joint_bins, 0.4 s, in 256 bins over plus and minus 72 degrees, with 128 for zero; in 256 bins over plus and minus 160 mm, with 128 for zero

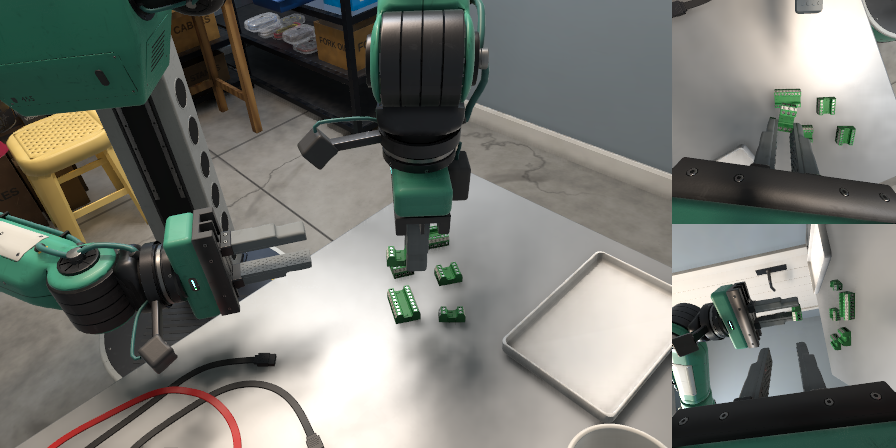R joints 64 -18 -75 50 -34 36 1, 548 424 115, -19 98 0, -1 0 -100, 29. L joints -33 124 9 92 123 -63 96, 547 547 95, -1 -4 -100, -100 2 1, 15. Torso joints 576. Camera 939 515 473, -76 -9 -64, -2 99 -12

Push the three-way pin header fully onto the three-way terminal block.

128 128 128 128 128 128 128 67 113 120 130 110 125 132 111 0 128
